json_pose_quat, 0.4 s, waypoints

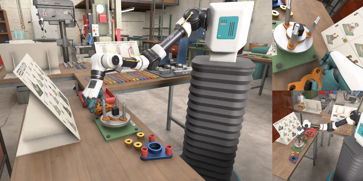R 526 -498 25, -15 3 -99, 99 4 -15, 29, tips 16 16 107, 16 77 107, 6 43 74, -10 41 64, -22 40 58. Base. Camera 1135 -44 373, -87 -38 -33, -40 92 1
{"arm": {"position": [0.526, -0.498, 0.025], "rotation": [0.065, -0.693, -0.717, 0.041], "gripper": 0.029, "thumb": [0.016, 0.016, 0.107], "index": [0.016, 0.077, 0.107], "middle": [0.006, 0.043, 0.074], "ring": [-0.010, 0.041, 0.064], "little": [-0.022, 0.040, 0.058]}, "base": [0.000, 0.000, 0.000]}

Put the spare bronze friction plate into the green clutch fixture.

{"arm": {"position": [0.526, -0.498, 0.058], "middle": [0.006, 0.044, 0.074], "ring": [-0.010, 0.040, 0.066], "little": [-0.021, 0.039, 0.060]}, "base": [-0.001, 0.000, 0.000]}
